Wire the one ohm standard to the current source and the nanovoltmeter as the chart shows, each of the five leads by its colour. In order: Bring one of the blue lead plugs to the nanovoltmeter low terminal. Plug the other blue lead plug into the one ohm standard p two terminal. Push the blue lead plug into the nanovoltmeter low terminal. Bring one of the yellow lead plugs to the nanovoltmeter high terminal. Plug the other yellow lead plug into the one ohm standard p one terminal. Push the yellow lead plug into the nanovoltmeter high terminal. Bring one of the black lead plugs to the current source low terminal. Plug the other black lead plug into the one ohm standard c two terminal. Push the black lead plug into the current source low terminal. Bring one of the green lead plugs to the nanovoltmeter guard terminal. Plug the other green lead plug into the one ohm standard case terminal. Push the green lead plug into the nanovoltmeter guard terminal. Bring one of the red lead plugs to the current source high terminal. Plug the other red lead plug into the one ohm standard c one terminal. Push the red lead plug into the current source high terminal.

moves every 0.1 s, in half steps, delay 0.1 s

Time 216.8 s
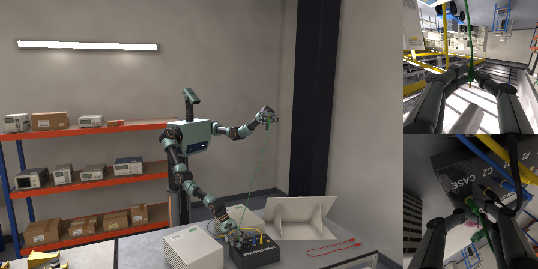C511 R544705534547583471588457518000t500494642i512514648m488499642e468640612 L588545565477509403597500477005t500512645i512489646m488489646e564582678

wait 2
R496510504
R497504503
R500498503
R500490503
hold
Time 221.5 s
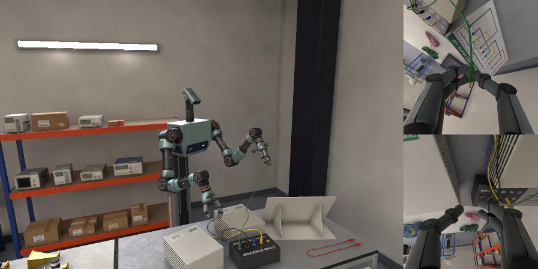C511 R513675555531589466584491553024t500478646i512520647m488520647e438653622 L609628638527579445555534576005t500512645i512489646m488489646e555642704

R428498531491478522500 L457594567499482521500
R435498529491480522500 L461588565499482518500
R449500526492484517500 L470570554498486514500
R465500517496488513500 L479544535498492509500
R485500508 L491520516499496504500
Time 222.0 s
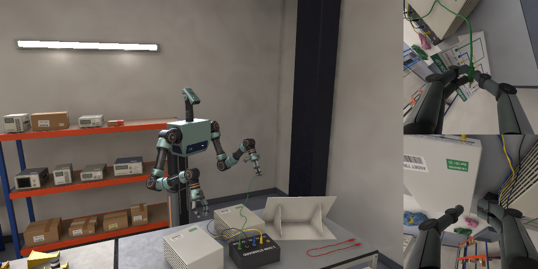C511 R495675562521591464572510569024t500478646i512520647m488520647e420651622 L599652654522582447535544583005t500512645i512489646m488489646e543656726

hold
R500500500
hold
hold
L496496504
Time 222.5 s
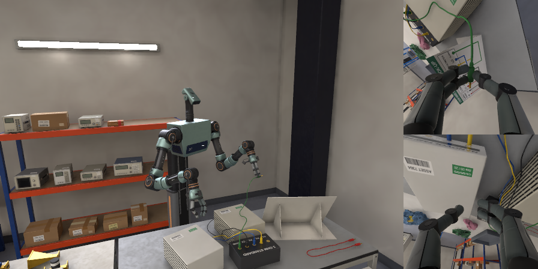C511 R494676562520592465570512571024t500478646i512520647m488520647e418650622 L598655655521582448532545583005t500512645i512489646m488489646e542658729

R494496503 L496498502
L497498500
hold
hold
hold
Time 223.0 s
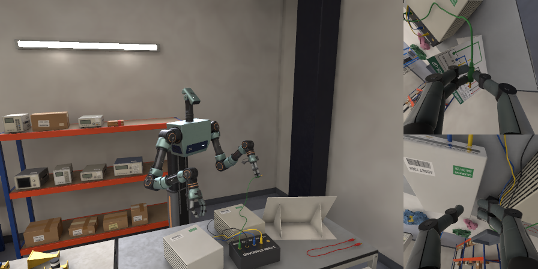C511 R493675562520592465570512571024t500478646i512520647m488520647e418650622 L597655655521582447532545583005t500512645i512489646m488489646e541658728

hold
B499496496
B497489489
B494479480
B492470472
